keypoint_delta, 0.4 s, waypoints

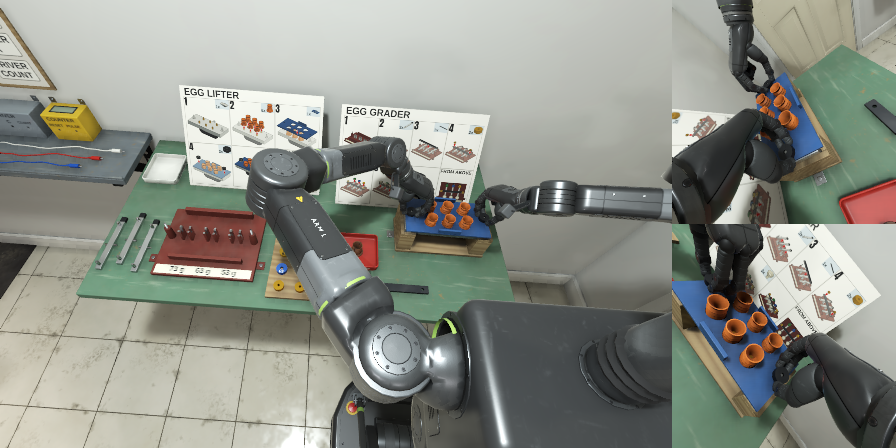R 440 721 551, 0 100 1, -34 -1 94, 19, tips 14 30 124, 24 64 125, 5 64 125, -10 43 56, -22 42 51. L 239 720 564, -1 100 0, -100 -1 0, 19, tips 15 -29 124, 24 -62 125, 7 -65 125, -10 -43 56, -22 -42 51. Base. Camera 842, 4 81 58, 100 -4 0

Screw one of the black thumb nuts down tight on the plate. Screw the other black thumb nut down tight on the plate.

R501500501472499515525500482t503516495i498492498m500491497r500500500l501499500 L500500502526501517476500480t500482494i498508497m499508497r500500500l500500500 B500500500
